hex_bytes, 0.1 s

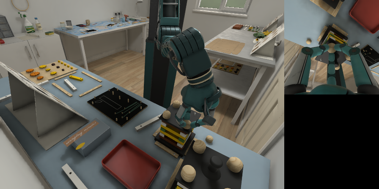R 160 341 334, -2 99 12, -82 -9 56, 18, tips 0 -17 153, 15 9 153, -15 9 153. Base. Camera 501, 2 58 81, 100 -3 0

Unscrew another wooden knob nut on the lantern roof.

80080080080780158FFAB8008008007F48007F580D7F37F1800800800
